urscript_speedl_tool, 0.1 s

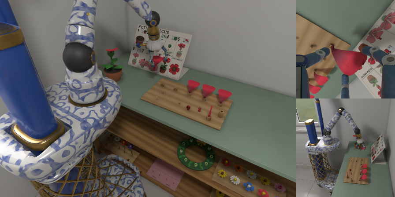R 51 492 1013, 11 96 24, 44 -27 86, 80, tips 0 -47 146, 43 23 147, -43 23 147. Camera 669, 0 61 79, 100 0 0

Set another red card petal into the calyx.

speedl(in_tool([0.225, 0.022, -0.099, 0.01, -0.02, -0.15]), a=5)
rq_move(137)
set_thumb([0.000, 0.000, 0.000])
set_index([0.000, 0.000, 0.000])
set_middle([0.000, 0.000, 0.000])
